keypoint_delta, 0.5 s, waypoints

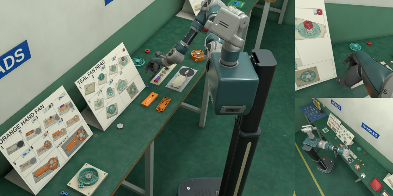R 6 1254 1645, -48 85 -22, -41 1 91, 30, tips 15 16 125, 15 78 125, 6 44 74, -10 40 66, -21 39 59. Base. Camera 1337, 0 66 75, 100 0 0

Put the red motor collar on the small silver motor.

R509495684492510533519510541t500500500i500500500m500500500r500500500l501500500 B500500500
